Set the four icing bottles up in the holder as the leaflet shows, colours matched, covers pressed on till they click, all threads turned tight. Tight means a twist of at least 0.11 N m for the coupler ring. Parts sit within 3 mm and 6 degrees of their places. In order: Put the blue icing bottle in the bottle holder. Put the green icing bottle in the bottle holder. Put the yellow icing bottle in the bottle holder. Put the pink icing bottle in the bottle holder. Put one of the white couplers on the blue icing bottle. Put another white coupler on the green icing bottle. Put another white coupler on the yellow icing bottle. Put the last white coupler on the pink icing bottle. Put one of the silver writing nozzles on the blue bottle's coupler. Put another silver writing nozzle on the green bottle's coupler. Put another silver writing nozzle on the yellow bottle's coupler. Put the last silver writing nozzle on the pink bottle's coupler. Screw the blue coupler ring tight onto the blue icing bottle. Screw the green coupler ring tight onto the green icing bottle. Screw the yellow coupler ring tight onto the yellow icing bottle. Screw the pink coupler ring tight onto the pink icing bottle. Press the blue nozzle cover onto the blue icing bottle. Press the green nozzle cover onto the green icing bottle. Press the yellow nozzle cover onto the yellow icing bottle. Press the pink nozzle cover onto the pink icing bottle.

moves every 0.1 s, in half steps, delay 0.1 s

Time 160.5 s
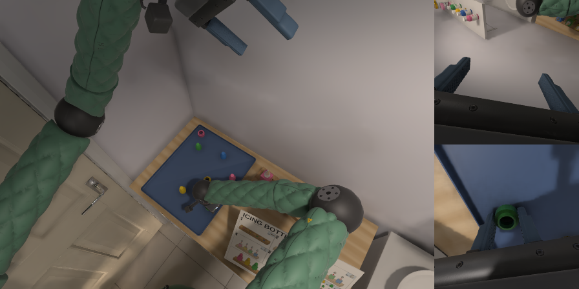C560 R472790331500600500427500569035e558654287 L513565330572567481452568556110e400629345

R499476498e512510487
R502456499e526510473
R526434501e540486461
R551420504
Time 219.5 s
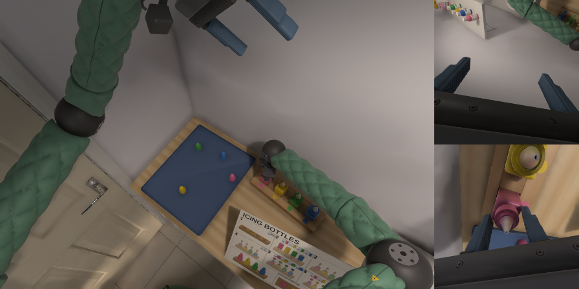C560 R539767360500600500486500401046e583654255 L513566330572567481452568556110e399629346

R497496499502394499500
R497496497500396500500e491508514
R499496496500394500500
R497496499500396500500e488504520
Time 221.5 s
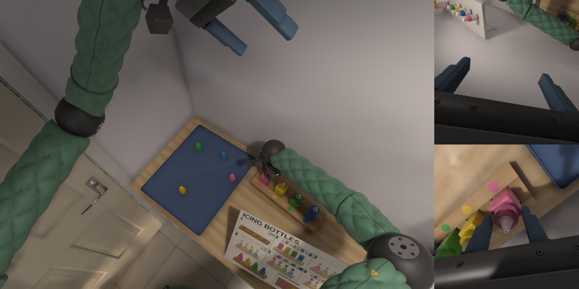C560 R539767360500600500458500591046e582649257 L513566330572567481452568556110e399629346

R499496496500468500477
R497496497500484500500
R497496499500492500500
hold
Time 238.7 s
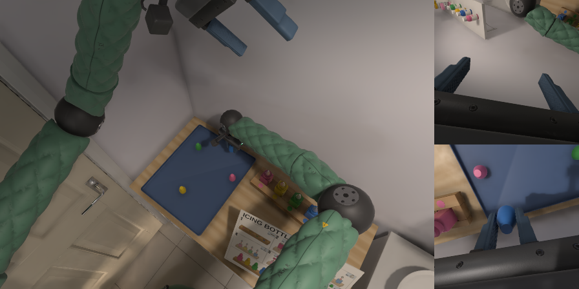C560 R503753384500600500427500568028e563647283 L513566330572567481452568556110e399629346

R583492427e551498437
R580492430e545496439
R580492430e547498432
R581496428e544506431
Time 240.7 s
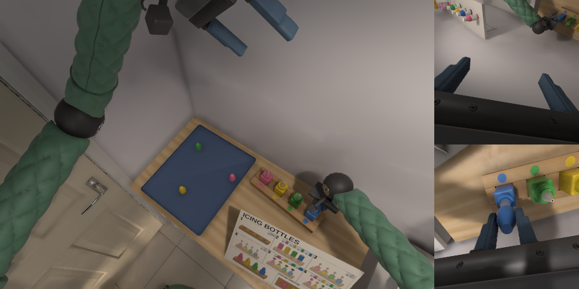C560 R582752319500600500427500568028e599643205 L513566330572567481452568556110e398630346

hold
hold
hold
hold
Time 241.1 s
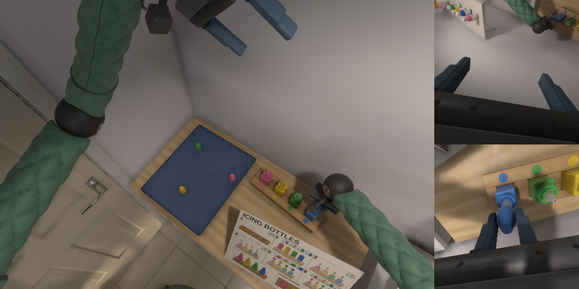C560 R583753319500600500427500568028e599643204 L513566330572567481452568556110e399630346

R497508499
R497522499
R497532499
R497534499500502500500
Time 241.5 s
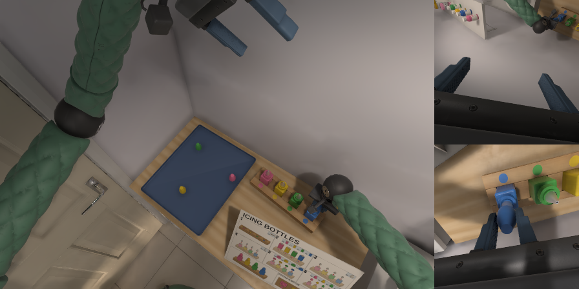C560 R583755318500600500427500568028e599643205 L513566329572567481452568556110e399630346

R497524499502510499500
R497512497502520499500e496506527
R497506497500524500500
R497504499500524500500
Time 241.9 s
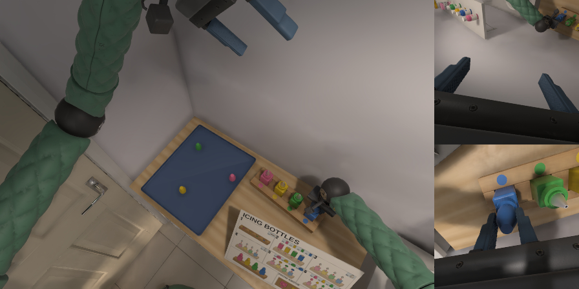C560 R583761318500600500432500573029e599645207 L513566330572567481452568556110e398629346

R497506499500522500500
R497506499500520500500
R499508498
hold
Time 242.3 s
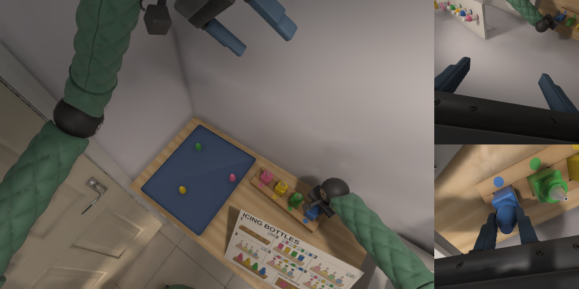C560 R582762319499600500444500583030e599645208 L513565329572567481452568556110e398629346

hold
R499506496
hold
R499502496499492498500
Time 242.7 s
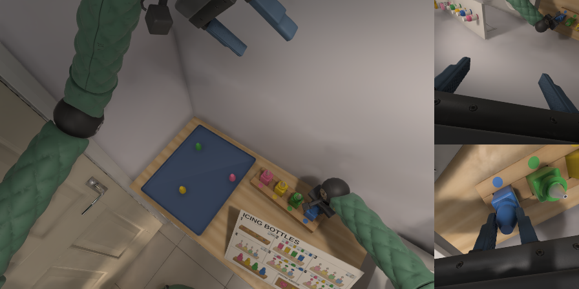C560 R583762319499600500446499584030e599645208 L513566330572567481452568556110e399629346

R499498496499482498500
R497492497499474498500
R497486497499472498500
R497484497500476500500
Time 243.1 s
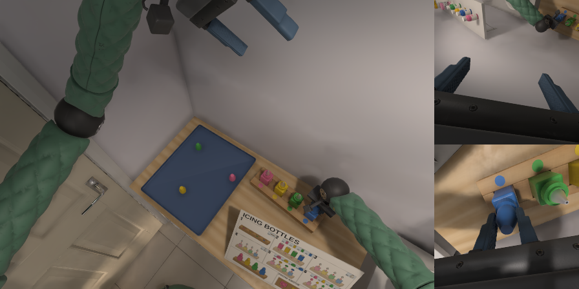C560 R583762319500600500435500576030e599645208 L514566330572567481452568556110e398629346

R497484497500482500500
R497490497500490500500
hold
hold
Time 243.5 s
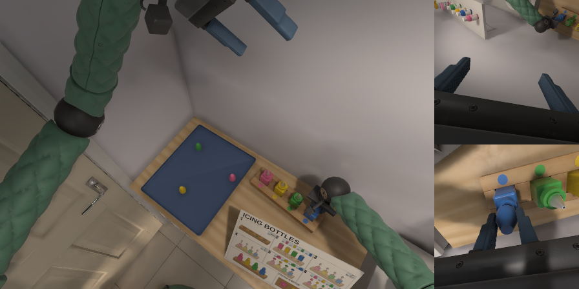C560 R583760318500600500427500569030e599645207 L513566330572567481452568556110e398629346

hold
R497502499503508497500
R497508499505514496500
R497508497503522497500
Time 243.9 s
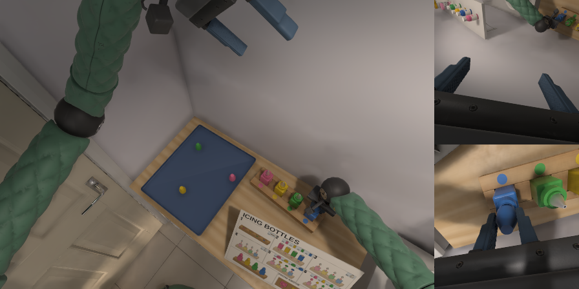C560 R583761319501600501430500571030e599645207 L513566330572567481452568556110e398629346

R497506497502526499500e497504525
R497504499500526500500
R497506499500522500500
hold
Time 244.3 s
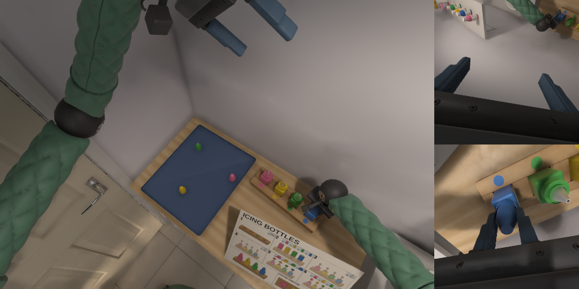C560 R583763319502600502443500582030e599645207 L513566330572567481452568556110e398630346

R499498496499504498500
hold
hold
R499504498
R497510499
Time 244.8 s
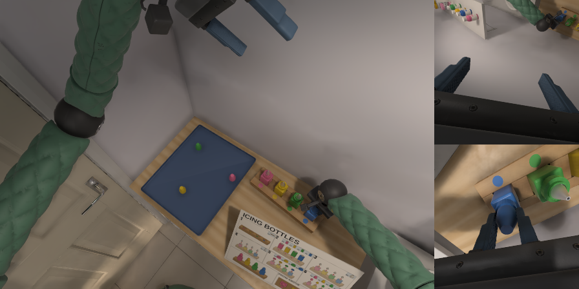C560 R583763319502600501446500584030e599645208 L513566330572567481452568556110e399629346

R499514496500500500500
R499518498
hold
hold
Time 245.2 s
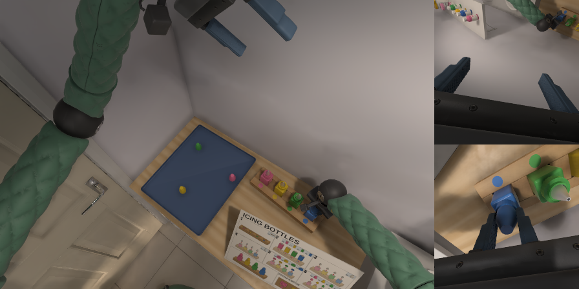C560 R583763319502600502446500584030e599645208 L513565329572567481452568556110e399629346

R501508497
R499500496
R499498496
hold
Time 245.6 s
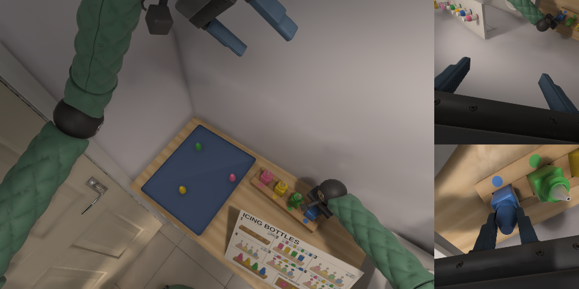C560 R583763319502600501446500584030e599646208 L513566330572567481452568556110e399630346

hold
hold
R497494497
hold
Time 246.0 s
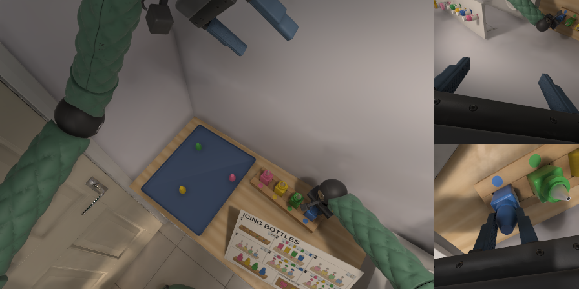C560 R583763319502600501446500584030e599646208 L513566330572567481452568556110e399629346

hold
hold
R497494497500500500511
hold
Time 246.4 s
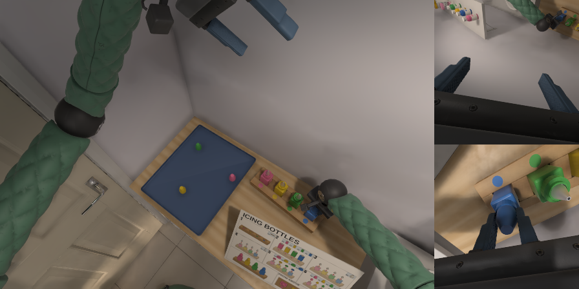C560 R583763319502600501446500584030e599645208 L513566330572567481452568556110e399629346

hold
R497496499
R497496499
R497484499
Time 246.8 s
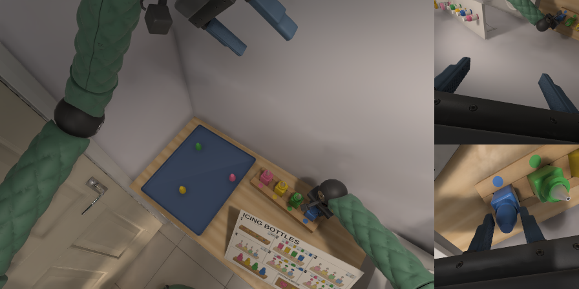C560 R583763319502600501446500584041e599645207 L513566330572567481452568556110e398629346

R499466498
R499434498
R495408498
R475412512
